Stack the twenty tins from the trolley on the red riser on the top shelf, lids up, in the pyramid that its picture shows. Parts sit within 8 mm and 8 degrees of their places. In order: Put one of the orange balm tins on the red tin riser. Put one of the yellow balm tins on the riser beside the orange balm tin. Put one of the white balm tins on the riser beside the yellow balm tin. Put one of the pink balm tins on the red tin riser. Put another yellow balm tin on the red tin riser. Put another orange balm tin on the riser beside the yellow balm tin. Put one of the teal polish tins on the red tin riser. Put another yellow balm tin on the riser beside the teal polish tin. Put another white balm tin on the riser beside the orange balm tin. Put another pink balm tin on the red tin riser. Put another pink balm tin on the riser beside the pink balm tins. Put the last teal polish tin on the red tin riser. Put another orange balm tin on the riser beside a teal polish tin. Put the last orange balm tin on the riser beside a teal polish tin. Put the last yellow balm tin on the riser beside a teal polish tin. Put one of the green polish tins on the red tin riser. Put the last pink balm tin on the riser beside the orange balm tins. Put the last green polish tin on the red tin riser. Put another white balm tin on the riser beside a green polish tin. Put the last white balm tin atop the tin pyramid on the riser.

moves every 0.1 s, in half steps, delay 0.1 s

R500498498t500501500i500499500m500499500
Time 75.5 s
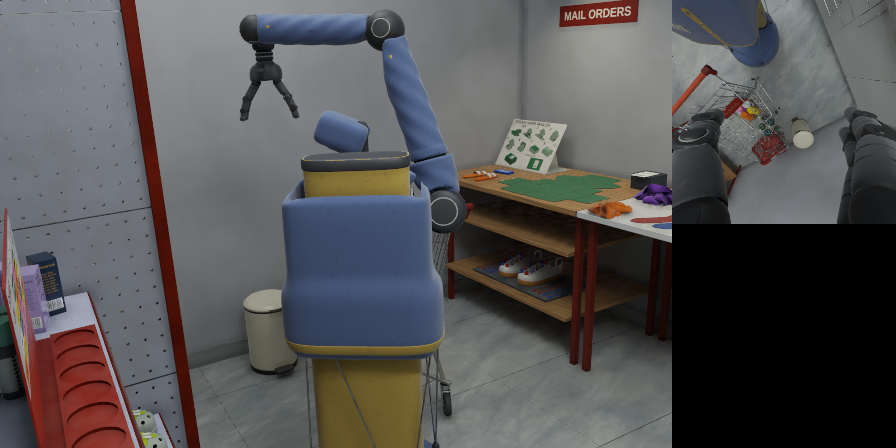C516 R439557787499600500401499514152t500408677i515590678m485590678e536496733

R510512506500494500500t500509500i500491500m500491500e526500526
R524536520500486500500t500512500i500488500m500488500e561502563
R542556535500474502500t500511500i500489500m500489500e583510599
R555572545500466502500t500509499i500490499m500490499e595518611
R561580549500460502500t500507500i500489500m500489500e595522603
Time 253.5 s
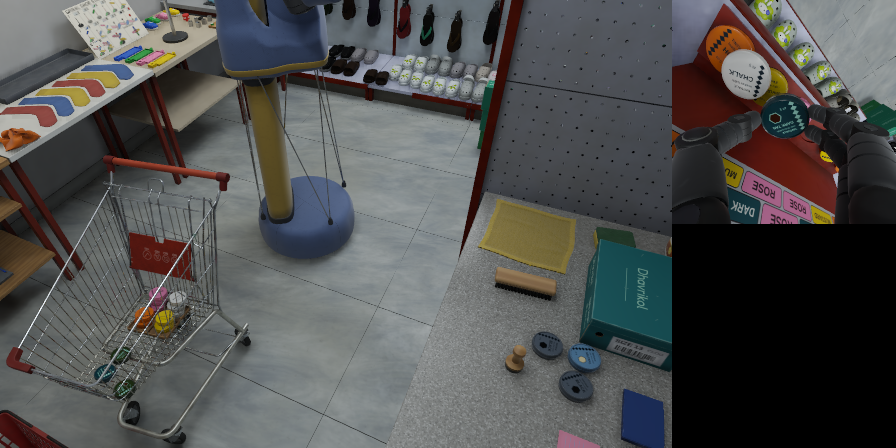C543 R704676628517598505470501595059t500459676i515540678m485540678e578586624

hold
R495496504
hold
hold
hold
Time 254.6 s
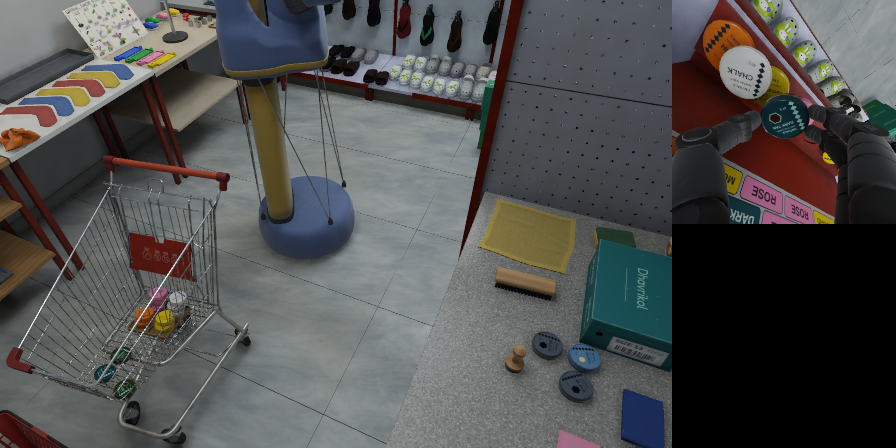C543 R704677628518598505469501595059t500459676i515540678m485540678e578586624

R497520500
R496520499502500501500
R494518501
R496512502
R495504504
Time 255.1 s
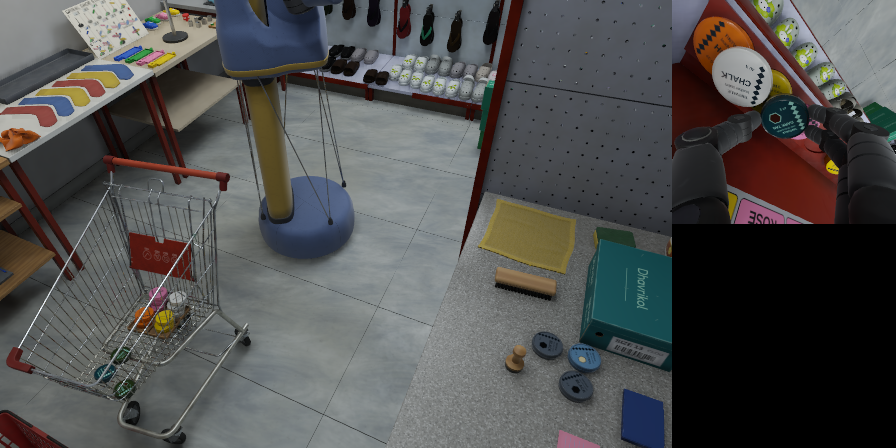C543 R704683627516599505469500595059t500459676i515540678m485540678e579589624

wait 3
Rt500509498i500493499m500493499
Rt500503500i500498500m500498500
Rt500499500i500501500m500501500
Rt500498500i500502500m500502500
Rt500497500i500503500m500503500
Rt500496500i500504500m500504500
Rt500495500i500505500m500505500
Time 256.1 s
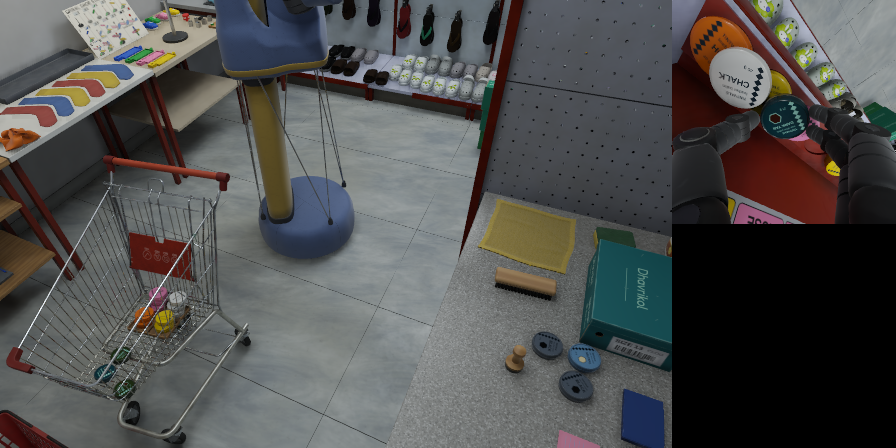C543 R704683627516599505469500595066t500455676i515543678m485543678e579589624

R496496502t500497500
hold
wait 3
R496480502
R492460504
R483442510
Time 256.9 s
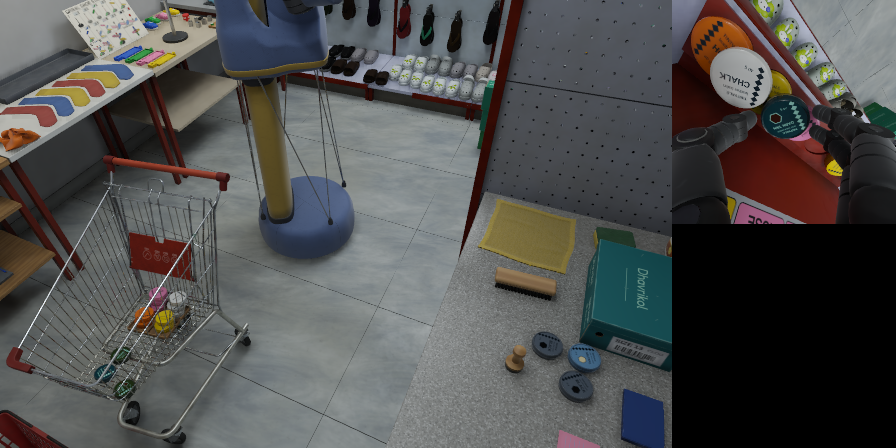C543 R704682627516599505469500595072t500452676i515547678m485547678e579589624

R465434516
R436442525
R409458534
R392480534
R383498530
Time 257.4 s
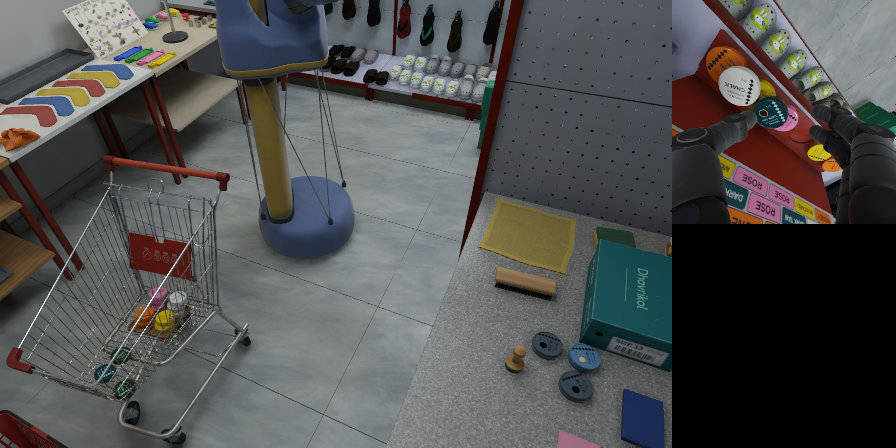C543 R693668632517598504469501595072t500452676i515547678m485547678e569580613

R382512524
R380520520e439516422
R381524516e440516430
R379526514
R379528512
